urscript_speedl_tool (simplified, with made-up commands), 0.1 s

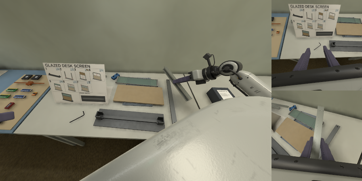R 274 426 435, -48 75 45, 87 34 36, 27. L -418 263 115, 7 77 63, 99 -13 4, 50. Base. Head -28 50. Camera 584, 0 77 64, 100 0 0

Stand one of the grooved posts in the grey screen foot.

right: speedl(in_tool([-0.021, -0.110, -0.024, 0.45, 0.05, -0.11]), a=5)
right: rq_move(255)
left: speedl(in_tool([0.046, 0.141, 0.037, -0.35, -0.08, 0.15]), a=5)
left: rq_move(155)
set_base([0.000, 0.000, 0.00])
set_head([0.00, 0.00])
